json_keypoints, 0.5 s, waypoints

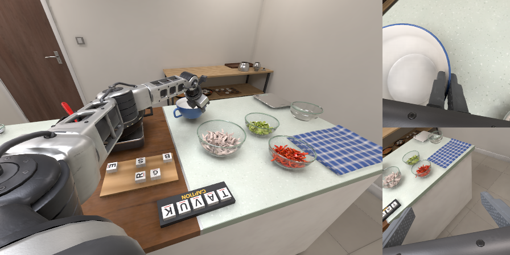R 277 -279 347, 75 33 -57, 38 -92 -4, 110. L 650 492 88, 57 10 -82, -9 -98 -18, 7. Base. Head 43 33. Camera 106 61 430, 61 57 -54, 68 -73 0
{"right": {"points": [186.8, -318.9, 414.7, 252.5, -218.6, 349.5, 301.9, -338.8, 344.1]}, "left": {"points": [581.9, 480.4, 186.2, 648.9, 479.1, 85.8, 651.3, 505.2, 90.6]}, "base": [0.0, 0.0, 0.000], "head": [0.748, 0.575]}

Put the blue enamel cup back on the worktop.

{"right": {"points": [186.5, -319.1, 414.6, 252.2, -218.9, 349.4, 301.6, -339.0, 344.1]}, "left": {"points": [591.6, 482.3, 155.2, 659.6, 483.1, 55.8, 661.9, 502.6, 59.5]}, "base": [-0.2, 0.0, 0.000]}
